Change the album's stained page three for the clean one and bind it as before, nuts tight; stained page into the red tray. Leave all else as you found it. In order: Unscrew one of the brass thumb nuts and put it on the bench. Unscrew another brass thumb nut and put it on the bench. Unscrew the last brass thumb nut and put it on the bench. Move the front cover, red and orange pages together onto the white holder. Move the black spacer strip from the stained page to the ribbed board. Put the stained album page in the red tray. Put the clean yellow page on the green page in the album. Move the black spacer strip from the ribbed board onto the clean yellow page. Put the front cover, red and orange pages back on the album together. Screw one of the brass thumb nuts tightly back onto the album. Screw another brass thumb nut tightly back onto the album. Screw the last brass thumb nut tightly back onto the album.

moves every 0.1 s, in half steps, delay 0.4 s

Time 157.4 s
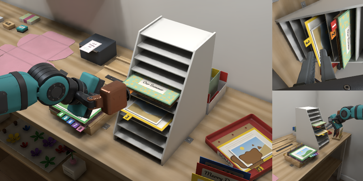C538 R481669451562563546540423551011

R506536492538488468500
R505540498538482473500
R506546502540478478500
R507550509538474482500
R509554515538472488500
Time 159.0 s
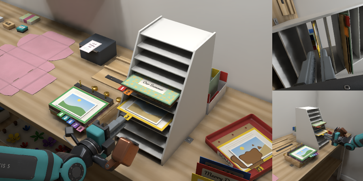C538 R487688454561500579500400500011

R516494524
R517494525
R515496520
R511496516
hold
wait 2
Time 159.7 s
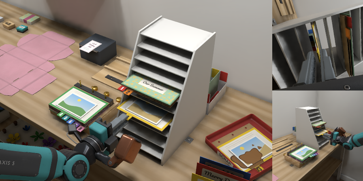C538 R489688457561500579500400500011

R498496499500500500489
hold
hold
hold
hold
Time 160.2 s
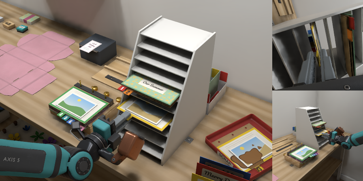C538 R491688459561500579500400500011

hold
R483492479
R467488460
R446486433
R435490415
R428494405
R424496404
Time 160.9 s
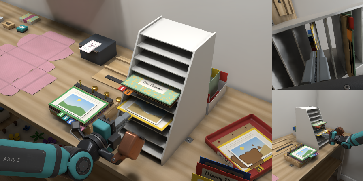C538 R491688459561500579500400500001

R417496409
R409498423
R395498465
R383498513500498500500
R378498556
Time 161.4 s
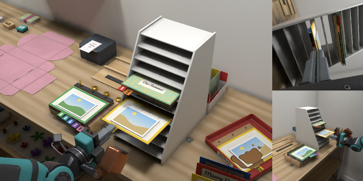C538 R479686443561500579500400500001

R375498577500496500500
R376500584
R380498585
R387502590
R398506600500496500500
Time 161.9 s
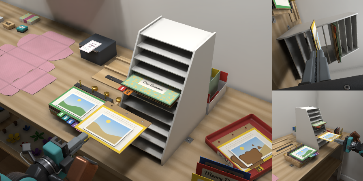C538 R456686439561500579500400500001

R417514615
R441524627
R466532638
R486540638
R499540617500500500500
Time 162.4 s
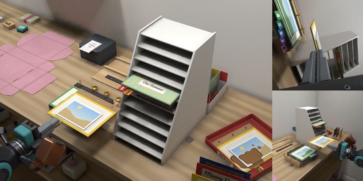C538 R436687455560500580500400500001

R503540584
R501530548
hold
hold
hold
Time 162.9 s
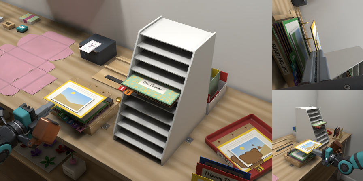C538 R429694483560500580500400500001

hold
R499504497
R499510497
R499516497
R498516499
hold
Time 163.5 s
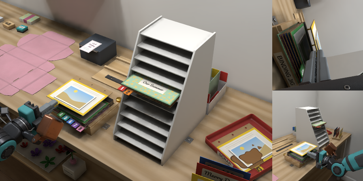C538 R429697487560500580500400500001

hold
hold
hold
R501508498
R501518498
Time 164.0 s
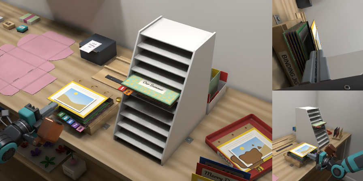C538 R429700487560500580500400500001

R501526498
R499526497
R499518497
hold
hold
hold
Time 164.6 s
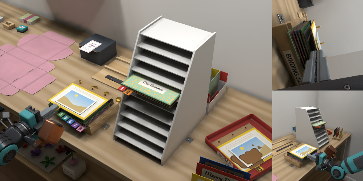C538 R429703487560500580500400500001

R498498499500500500514
hold
hold
hold
R498498495
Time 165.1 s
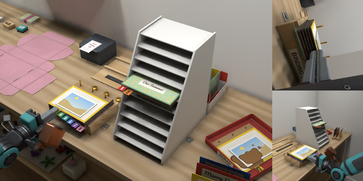C538 R429705487560500580500400500001

R484498478
R472496459499500502500
R468482458492496509500
R478468471482492521500
R496456498473488527500
R513452521468488534500
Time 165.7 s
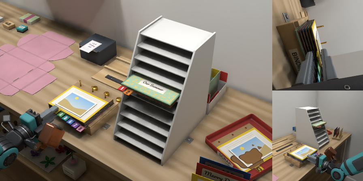C538 R428705486560500580500400500015

R522452536463488534500
R528452541461490533500
R530452541460490533500
R530456541460492531500
R534460543459494530500
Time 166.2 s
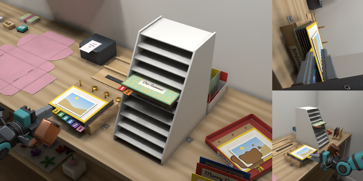C538 R425700482554516582512401512015

R535464544459494530521
R541468551457496529500
R547474557457496529500
R555482570456498527500
R563490582457498525500
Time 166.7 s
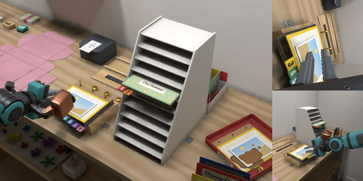C538 R432691492541552575533415540015

R571500592457500523500
R578506602459500524500
R583510606460502522500
R584512608463502521500
R584512608464502517500
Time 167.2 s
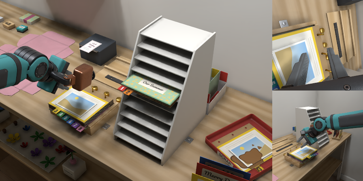C538 R441687504528576559545436562036

R584512608467502516500
R583514606467504516500
R578520602468504514500
R567546586465504515500
R551574568462504516500
